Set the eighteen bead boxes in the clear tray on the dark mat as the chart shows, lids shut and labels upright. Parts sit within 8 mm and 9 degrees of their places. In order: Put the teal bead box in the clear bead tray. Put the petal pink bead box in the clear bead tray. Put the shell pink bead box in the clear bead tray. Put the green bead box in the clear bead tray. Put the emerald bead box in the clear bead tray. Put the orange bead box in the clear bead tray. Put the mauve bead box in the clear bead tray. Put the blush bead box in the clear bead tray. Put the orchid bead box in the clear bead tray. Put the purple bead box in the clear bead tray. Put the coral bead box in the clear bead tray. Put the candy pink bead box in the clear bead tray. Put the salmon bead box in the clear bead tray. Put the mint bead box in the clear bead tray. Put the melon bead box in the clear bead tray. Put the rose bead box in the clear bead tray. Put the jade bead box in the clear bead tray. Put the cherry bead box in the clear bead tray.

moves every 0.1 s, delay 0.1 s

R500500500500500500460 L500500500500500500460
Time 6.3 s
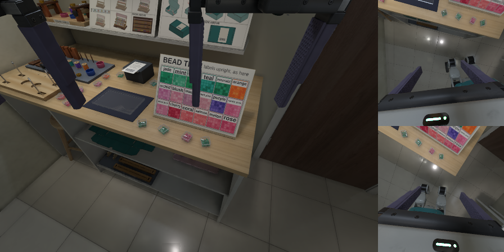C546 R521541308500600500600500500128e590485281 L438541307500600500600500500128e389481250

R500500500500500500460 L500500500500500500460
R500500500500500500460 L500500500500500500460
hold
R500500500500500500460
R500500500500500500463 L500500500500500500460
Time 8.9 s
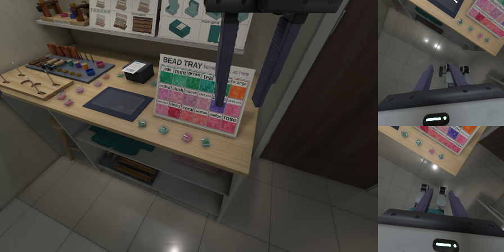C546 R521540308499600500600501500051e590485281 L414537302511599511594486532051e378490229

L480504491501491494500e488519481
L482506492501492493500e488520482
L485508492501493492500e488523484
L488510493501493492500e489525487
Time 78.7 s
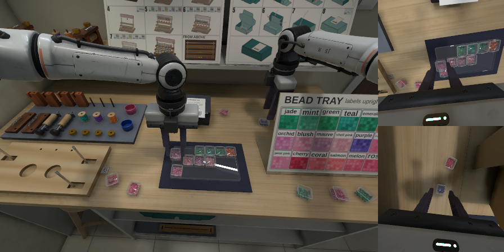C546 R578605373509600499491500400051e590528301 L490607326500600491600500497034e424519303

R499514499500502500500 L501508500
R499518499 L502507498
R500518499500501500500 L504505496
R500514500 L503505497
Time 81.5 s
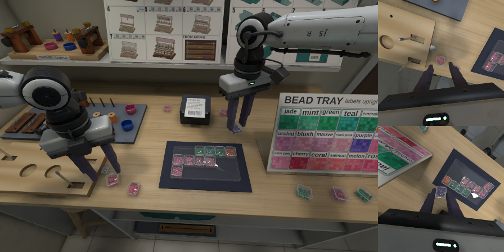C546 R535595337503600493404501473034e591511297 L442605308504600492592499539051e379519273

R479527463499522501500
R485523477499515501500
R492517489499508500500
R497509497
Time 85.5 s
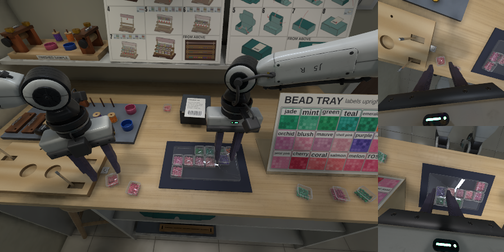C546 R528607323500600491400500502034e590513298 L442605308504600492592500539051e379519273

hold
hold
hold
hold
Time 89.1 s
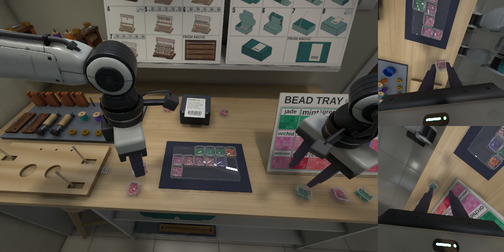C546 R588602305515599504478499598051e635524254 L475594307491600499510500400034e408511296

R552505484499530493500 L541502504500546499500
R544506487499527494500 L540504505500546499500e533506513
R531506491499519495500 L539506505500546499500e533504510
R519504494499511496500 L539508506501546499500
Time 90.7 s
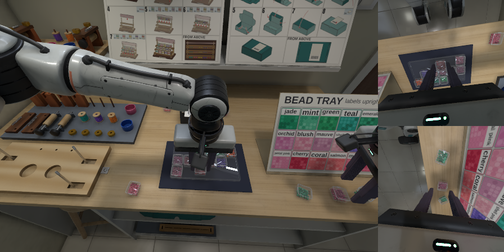C546 R609605298523597495521500598051e638531242 L509607314500600509400500503034e435523306

hold
hold
hold
hold
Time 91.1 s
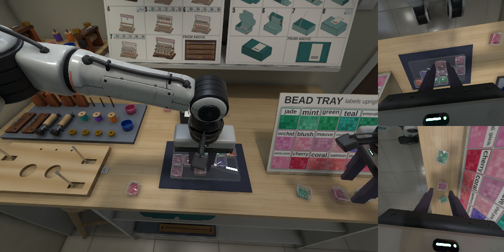C546 R609605298523597495521500598051e638531242 L509607314500600509400500503034e435523306

hold
hold
hold
hold
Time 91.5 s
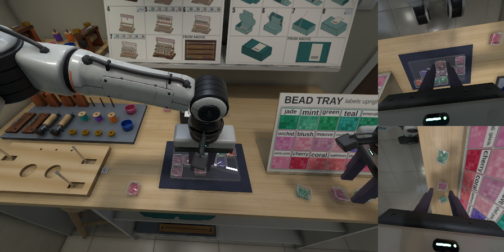C546 R609605298523597495521500598051e638531242 L509607314500600509400500503034e435523306

hold
hold
hold
hold
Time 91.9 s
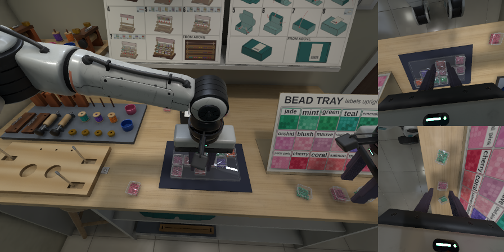C546 R609605298523597495521500598051e638531242 L509607314500600509400500503034e435523306

hold
hold
hold
hold
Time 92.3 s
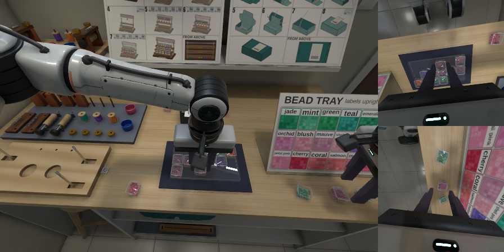C546 R609605298523597495521500598051e638531242 L509607314500600509400500503034e435523306

hold
hold
hold
hold
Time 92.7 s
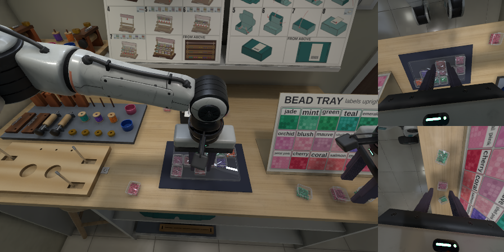C546 R609605298523597495521500598051e638531242 L509607314500600509400500503034e435523306

hold
hold
hold
hold
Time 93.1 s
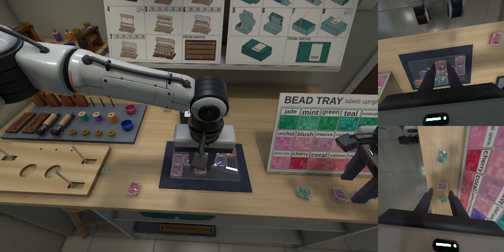C546 R609605298523597495521500598051e638531242 L509607314500600509400500503034e435523306

hold
hold
hold
hold
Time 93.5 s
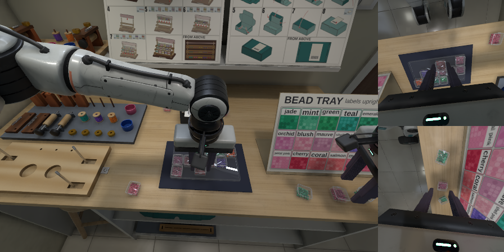C546 R609605298523597495521500598051e638531242 L509607314500600509400500503034e435523306

hold
hold
hold
hold
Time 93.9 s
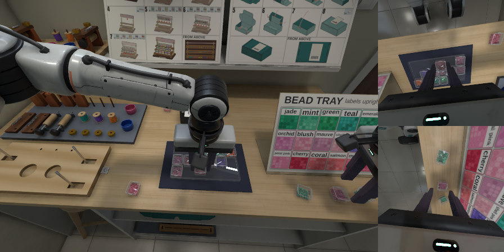C546 R609605298523597495521500598051e638531242 L509607314500600509400500503034e435523306

hold
L501505499500501500500
R500501500 L502510499
R500507501 L501509502
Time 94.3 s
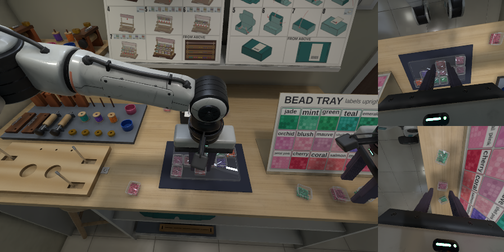C546 R609605298523597495521500598051e638531242 L510609314500600508400500504034e436525306

R501513502500501500500 L500506505
R501516502 L500505504
R501517502 L500505501
R501514501 L500506499
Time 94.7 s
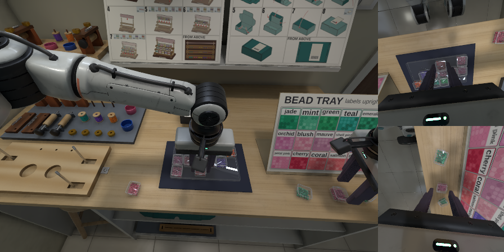C546 R609611299523597494522500598051e638531244 L510611315500600508400500504034e436526306

R501510501 L500506498
R500506500 L500504499
R499503500500500500483e501505501 L500502500500500500510
L500501500500500500505
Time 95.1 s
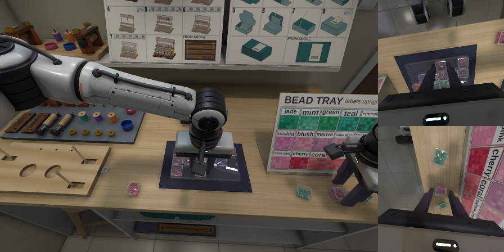C546 R609615299523597495522500598051e637532245 L510613315500600508400500504034e436527306

hold
hold
R500500500500500500494
R500500500500500500493
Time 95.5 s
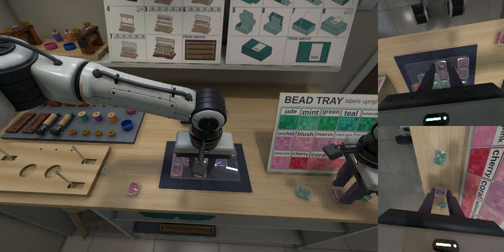C546 R609615299524597495522500598038e638532245 L510613315500600508400500504039e436527306

R500499500500500500504 L500499500
R500493500 L500494501500497500500
R499486500 L500488502499491500500
R496480500500495500500 L497483507498481500500
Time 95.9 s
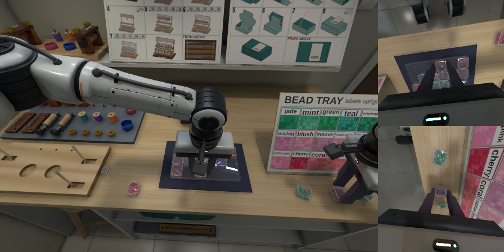C546 R609612299523597495522500598038e638532244 L510611315500600508400500498039e436526306

R492476502500489500500 L494482512496471500512e498491499
R484473504500477500500 L488485520495464499500e490492498
R475473507500465500500 L482490526495460498500e485496498
R468478509500457500500 L477494530496459497500
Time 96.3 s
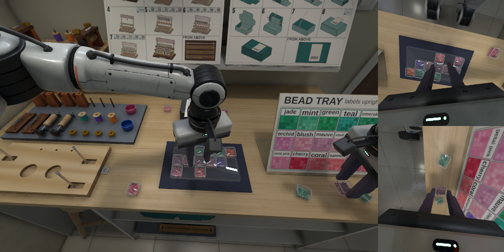C546 R602600301524597504488499599038e637530244 L504604323499600501415500448051e433523306

R465485510499454500500 L474495532496460496500
R463491511500453500500 L473497534496461496500
R462494512500453500500e497492512 L472497536498461496500
R462497512500453501500e495490512 L472498537499461496500
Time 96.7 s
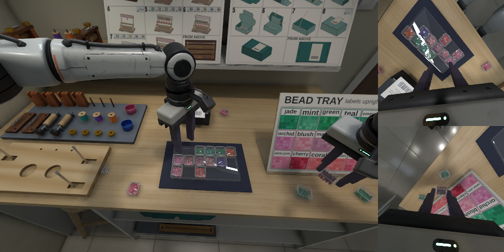C546 R586595306517597518426500567038e636527250 L492602338507600497460500408051e423525304

R461498512500453501500 L472498539499462495500
R461500513500453501500 L474499540500463495500e488501497
R461502513500453501500 L475499541501462495500e490500497
R461503514500453501500 L478498542502462495500e495500499
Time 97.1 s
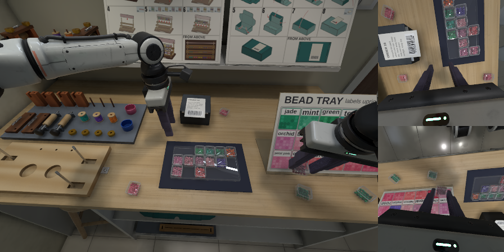C546 R571595310503597524401500510038e633524257 L482602354514599501510500401051e417526302

R462503514500453500500 L480499543502462496500
R462505514500453500500 L484500544503462496500
R463507514500452501500 L488502544504462496500
R464509514500452501500 L492502544504461497500
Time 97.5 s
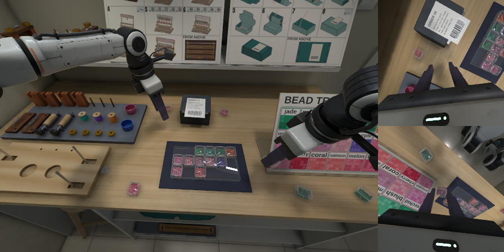C546 R552597317485597518424500435038e627522269 L473602375516598515570500428051e419528303

R466511514500453501500e479500530 L498503543505461497500e529502508
R470514512500456501500e478501529 L504505538505464498500
R477515510501461501500 L508505531505468499500
R486514505501472501500 L508505519504477500500
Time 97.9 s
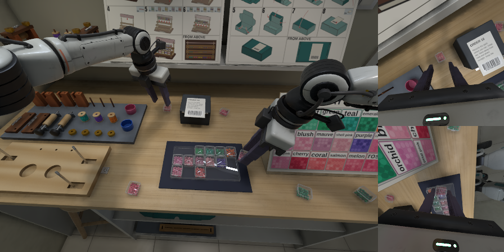C546 R539602322477597506474499403038e618523281 L473603390509596526595499470051e434531306

R494511502501483500500 L506503509503486500500
R498506501500492500500 L502502504502493500500
R500502501500498500500
hold
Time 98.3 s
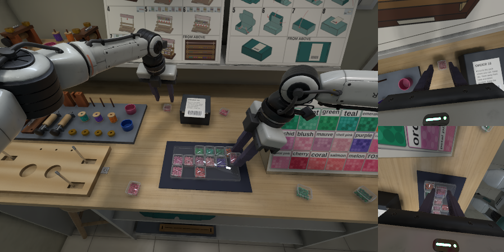C546 R537606323476597501496500400038e616526284 L475605394504595531599500489051e439532307

hold
hold
hold
hold
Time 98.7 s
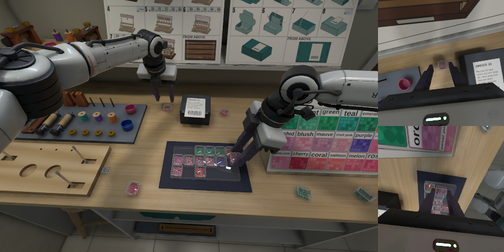C546 R537606323476597501496500400038e616525284 L475605394504595531599500489051e439532307

hold
hold
hold
hold
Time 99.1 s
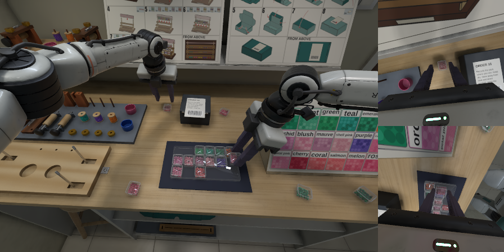C546 R537606323476597501496500400038e616525284 L475605394504595531599500489051e439532307

hold
hold
hold
hold
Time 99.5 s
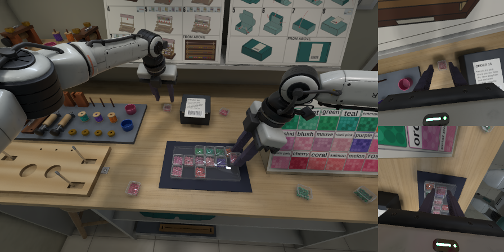C546 R537606323476597501496500400038e616525284 L475605394504595531599500489051e439532307

hold
hold
hold
hold
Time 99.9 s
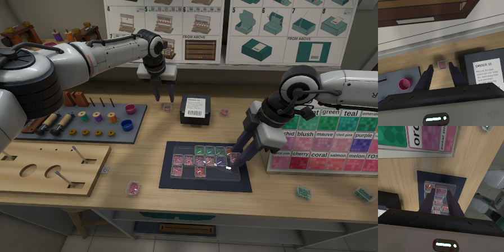C546 R537606323476597501496500400038e616525284 L475605394504595531599500489051e439532307

hold
hold
hold
hold
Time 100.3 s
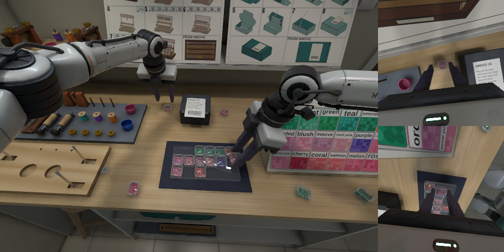C546 R537606323476597501496500400038e616525284 L475605394504595531599500489051e439532307

hold
hold
hold
hold
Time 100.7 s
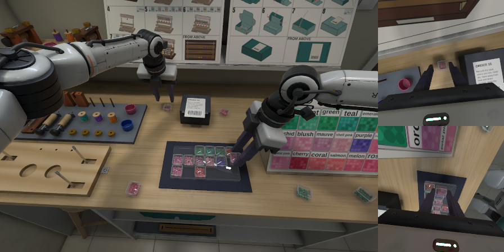C546 R537606323476597501496500400038e616525284 L475605394504595531599500489051e439532307

hold
hold
hold
hold
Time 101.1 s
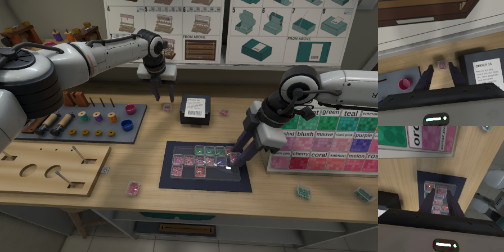C546 R537606323476597501496500400038e616525284 L475605394504595531599500489051e439532307

hold
hold
hold
hold
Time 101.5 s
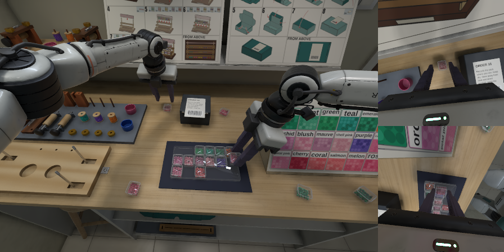C546 R537606323476597501496500400038e616525284 L475605394504595531599500489051e439532307

hold
hold
R499505500 L501507500
R498510500 L502513499500499500500
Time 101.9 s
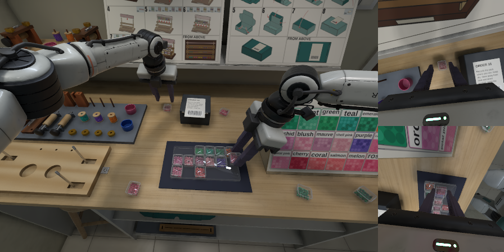C546 R537606323476597501496500400038e616526284 L475605394504595531599500489051e439532307

R496509502 L502517499
R495506503 L501517500500499500500
R497505503 L501514500500499500500
R499505501 L501509500
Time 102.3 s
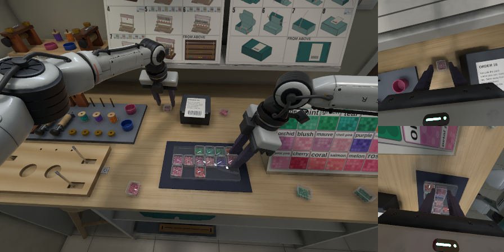C546 R535610324476597501496500400038e614527286 L475613394503595531600500490051e440536307

R501503500 L500506500
R501502499500500500510 L500503500500500500479
R501501500500500500505
hold
